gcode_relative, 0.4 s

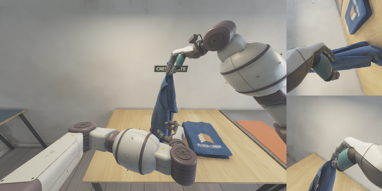R 678 -156 626, 18 32 -93, 93 25 27, 0, tips 21 52 151, 31 68 155, 6 67 152. L 531 -120 332, 78 49 -39, -56 82 -9, 46, tips 21 -25 153, 30 -91 155, 6 -92 154. Base. Head 0 28. Camera 130 0 769, 88 0 -47, 0 -100 0

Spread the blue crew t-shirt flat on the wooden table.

T2 G91 G1 X7.0 Y-41.3 Z-24.1 A9.7 B-7.2 C-1.3 S44.4
T2 M100 (thumb) -0.4 1.6 0.0
T2 M100 (index) 0.3 -0.7 0.0
T2 M100 (middle) 0.0 1.7 -0.1
